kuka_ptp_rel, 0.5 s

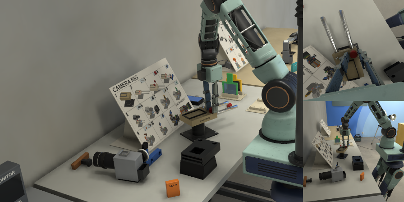R joints -1 32 -41 112 28 47 -119, 409 -237 125, -1 0 -100, -90 44 1, 34. Torso joints 415. Base. Camera -401 1293 870, 55 -75 -38, -83 -55 -10

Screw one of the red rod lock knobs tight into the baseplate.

PTP_REL {A1 2.86, A2 -1.05, A3 3.74, A4 0.00, A5 -2.52, A6 -0.95, A7 -11.55}
GRIP(0.0)
